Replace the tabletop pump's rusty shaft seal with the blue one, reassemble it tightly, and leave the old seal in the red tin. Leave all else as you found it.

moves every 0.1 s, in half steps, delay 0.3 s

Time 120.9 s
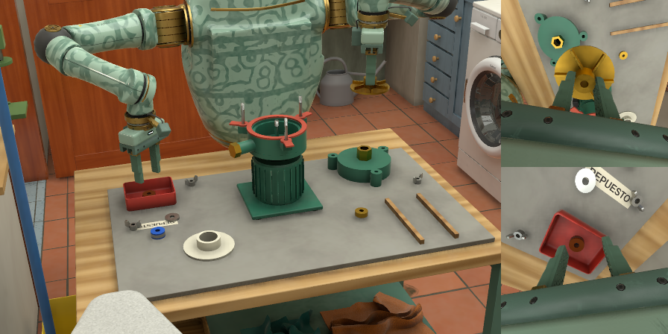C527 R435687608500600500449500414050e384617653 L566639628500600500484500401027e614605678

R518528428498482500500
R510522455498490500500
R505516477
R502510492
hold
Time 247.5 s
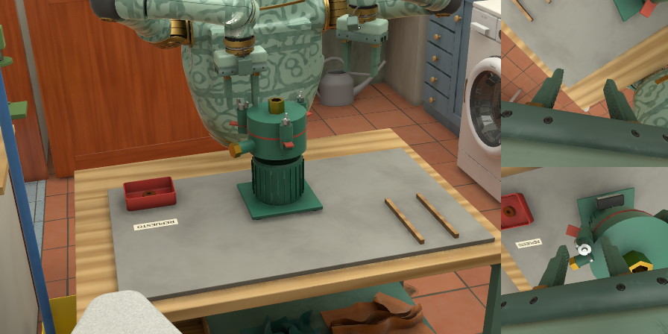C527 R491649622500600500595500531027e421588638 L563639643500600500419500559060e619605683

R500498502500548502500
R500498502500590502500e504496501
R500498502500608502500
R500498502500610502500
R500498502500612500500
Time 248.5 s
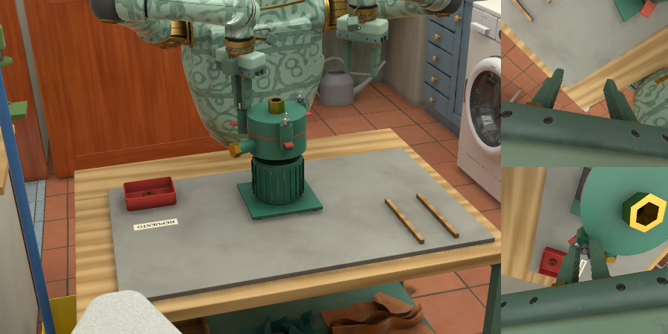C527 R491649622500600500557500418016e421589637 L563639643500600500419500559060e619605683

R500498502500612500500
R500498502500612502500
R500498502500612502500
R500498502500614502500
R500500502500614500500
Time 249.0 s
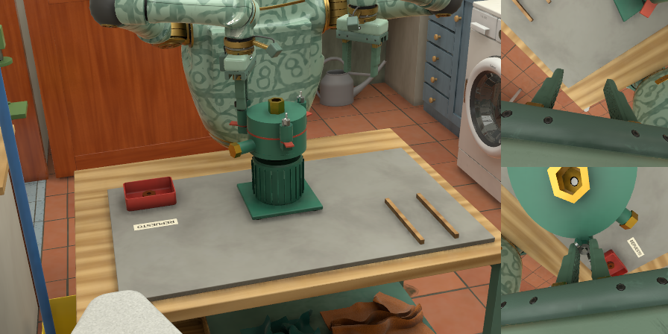C527 R491649622500600500457500410016e420591636 L563639643500600500419500559060e619605683

R500500502500614502500
R500500502500612502500
R500500502500606500500
R500500502500578500500
R500500502500544500500
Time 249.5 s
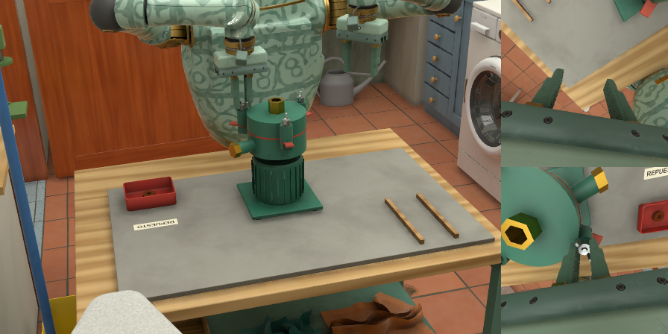C527 R491649622500600500400500493016e420594635 L563639643500600500419500559060e619605683

R500500502500522500500
hold
hold
R500500502500504500537
hold
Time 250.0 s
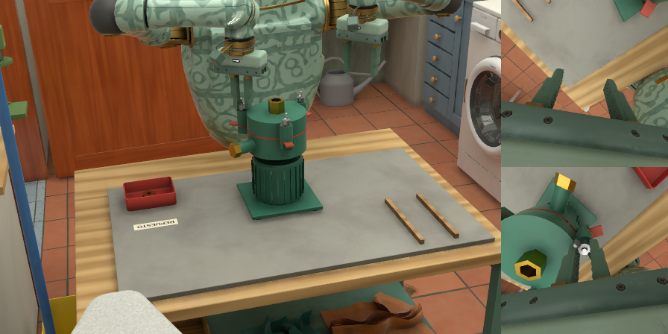C527 R491649622500600500408500539017e420595635 L563639643500600500419500559060e619605683

R500498502500504500500
hold
R500492500
R496456501
R485422501500500500506
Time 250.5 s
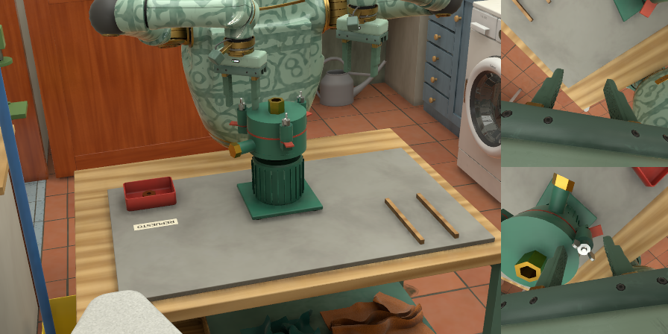C527 R491649622500600500409500541054e420595635 L563639643500600500419500559060e619605683

R446430496e457458536
R402458491e423482543
R377490490e401508548
R373510489
R391518491
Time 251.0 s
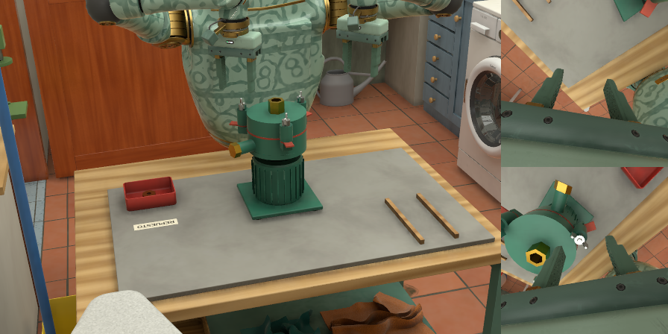C527 R483636621500600500409500541060e411588641 L563639644500600500419500559060e619605683

R415518494
R444514496
R466508499
R484504499
hold
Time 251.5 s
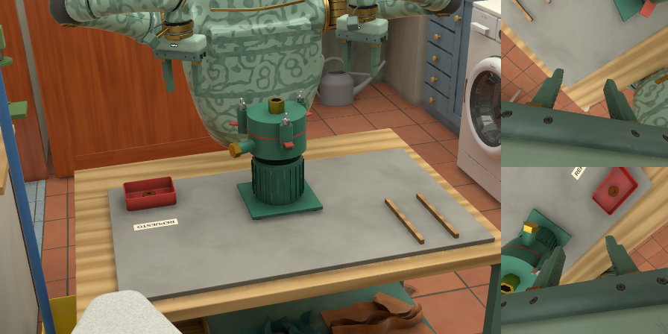C527 R457638618501600500409500541060e393594651 L563639644500600500419500559060e619605683

hold
hold
hold
hold
hold
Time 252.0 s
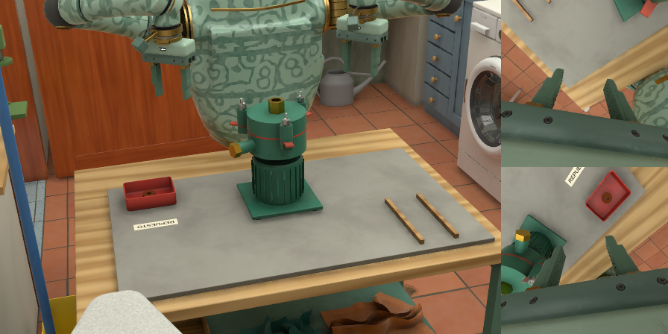C527 R452639618500600500409500541060e390595653 L563639643500600500419500559060e619605683

hold
hold
hold
hold
hold
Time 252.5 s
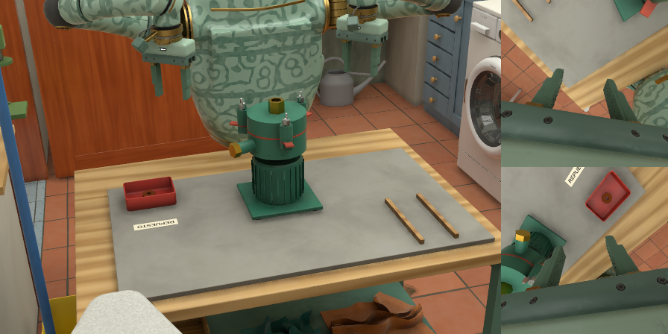C527 R452639618500600500409500541060e390595653 L563639643500600500419500559060e619605683

done
